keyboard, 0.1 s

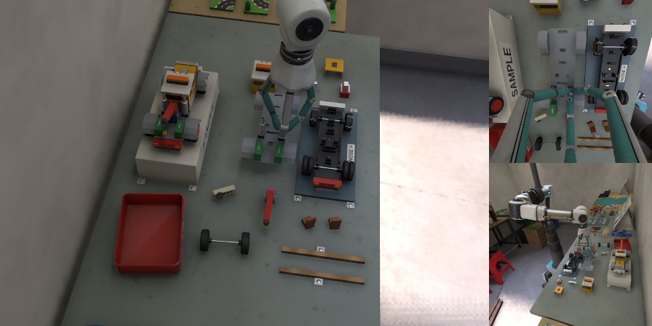R 110 921 808, -3 100 2, 80 4 -60, 6, tips 0 -10 198, 8 5 199, -9 5 198. Camera 1016, 3 79 61, 100 -3 0

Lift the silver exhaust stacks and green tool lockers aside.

> a2 f12 w1 z7
